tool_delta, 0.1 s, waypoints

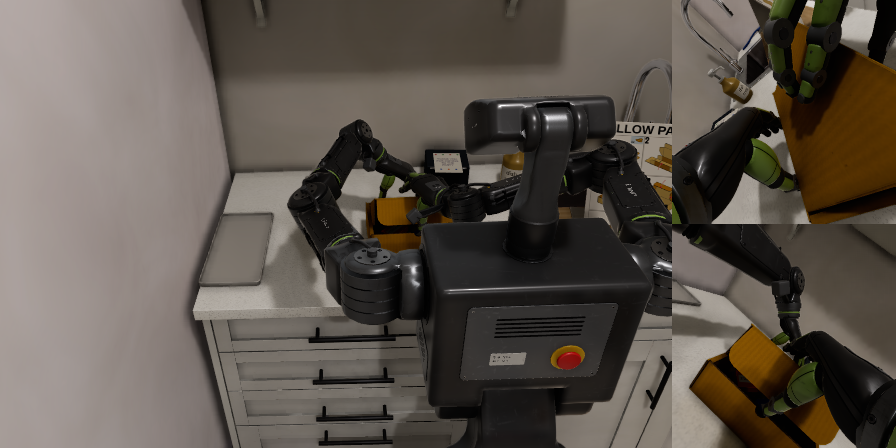R 152 710 1095, -19 85 50, -30 -53 79, 90, tips 14 -5 125, 21 99 126, 4 102 125, -13 102 122, -27 100 105. L 138 772 1219, 4 100 2, -100 4 -8, 84, tips 14 2 125, 20 -96 125, 4 -97 125, -12 -97 122, -28 -98 106. Base. Camera 1744, -2 56 82, 100 4 0

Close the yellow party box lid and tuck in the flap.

R511492460500500500494t500497499i500493499m500488500r500488500l500490504 L502500500500500502499t501500500i501499500m500500500l499501500 B500500500
